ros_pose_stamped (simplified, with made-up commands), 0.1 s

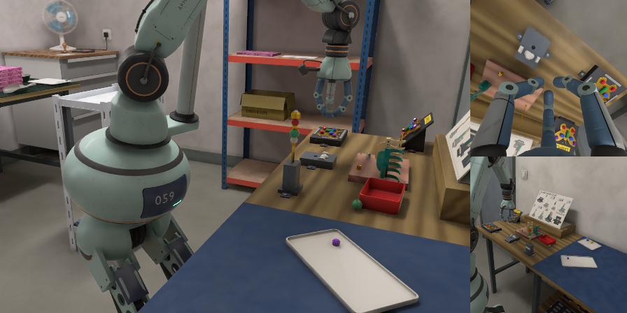R 278 385 935, -1 0 -100, -34 94 0, 18, tips 0 -17 146, 15 9 146, -14 8 146. Base. Camera 773 -633 1172, -60 73 -32, 77 64 2
pose: {position: {x: 0.2781, y: 0.3849, z: 0.9348}, orientation: {x: 0.174, y: -0.985, z: 0.001, w: 0.004}}
gripper: {position: 0.0177}
thumb: {thumb_x: 0.0000, thumb_y: -0.0169, thumb_z: 0.1463}
index: {index_x: 0.0148, index_y: 0.0087, index_z: 0.1464}
middle: {middle_x: -0.0144, middle_y: 0.0081, middle_z: 0.1464}
base: {forward: 0.0000, left: 0.0000, turn_left: 0.000}

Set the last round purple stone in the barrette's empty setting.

pose: {position: {x: 0.3035, y: 0.3384, z: 0.9348}, orientation: {x: 0.174, y: -0.985, z: 0.004, w: 0.003}}
gripper: {position: 0.0180}
thumb: {thumb_x: 0.0000, thumb_y: -0.0165, thumb_z: 0.1464}
index: {index_x: 0.0149, index_y: 0.0088, index_z: 0.1463}
middle: {middle_x: -0.0145, middle_y: 0.0081, middle_z: 0.1463}
